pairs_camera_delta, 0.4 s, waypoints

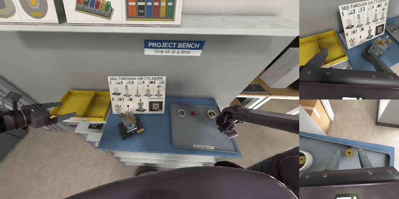R 529 212 673, 61 41 68, 21 74 -64, 46. L -405 46 479, 42 -16 89, 86 39 -33, 110. Base. Camera 704, 0 -65 -76

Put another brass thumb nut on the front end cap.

R: position x=+9 y=+15 z=+20 rotation rx=+0.4 ry=+0.0 rz=+0.5 | L: position x=+0 y=+0 z=+0 rotation rx=+0.0 ry=+0.1 rz=+0.0
